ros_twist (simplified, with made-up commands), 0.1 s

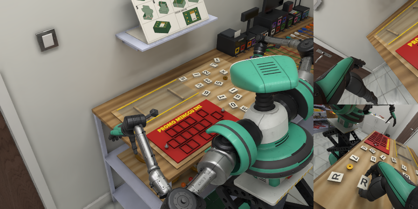R 407 -471 896, -28 -2 -96, -7 100 0, 25, tips 15 19 124, 15 74 125, 6 45 65, -10 42 58, -21 41 53. L 419 413 982, -1 0 -100, -100 0 1, 96, tips 15 12 123, 21 -106 124, 4 -106 125, -13 -107 122, -28 -104 102. Base. Camera -387 874 1898, 62 -48 -62, -64 -77 -5

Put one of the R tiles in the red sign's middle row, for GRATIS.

right_twist: {linear: {x: -0.013, y: 0.054, z: 0.217}, angular: {x: 0.02, y: 0.00, z: -0.19}}
right_gripper: {position: 0.010}
right_thumb: {thumb_x: 0.000, thumb_y: 0.000, thumb_z: 0.000}
right_index: {index_x: 0.000, index_y: 0.000, index_z: 0.000}
right_middle: {middle_x: 0.000, middle_y: 0.000, middle_z: 0.000}
right_ring: {ring_x: 0.000, ring_y: 0.000, ring_z: 0.000}
right_little: {little_x: 0.000, little_y: 0.000, little_z: 0.000}
left_twist: {linear: {x: 0.000, y: 0.000, z: 0.000}, angular: {x: 0.00, y: 0.00, z: 0.00}}
left_gripper: {position: 0.096}
left_thumb: {thumb_x: 0.000, thumb_y: 0.000, thumb_z: 0.000}
left_index: {index_x: 0.000, index_y: 0.000, index_z: 0.000}
left_middle: {middle_x: 0.000, middle_y: 0.000, middle_z: 0.000}
left_ring: {ring_x: 0.000, ring_y: 0.000, ring_z: 0.000}
left_little: {little_x: 0.000, little_y: 0.000, little_z: 0.000}
cmd_vel: {linear: {x: 0.000, y: 0.000}, angular: {z: 0.00}}
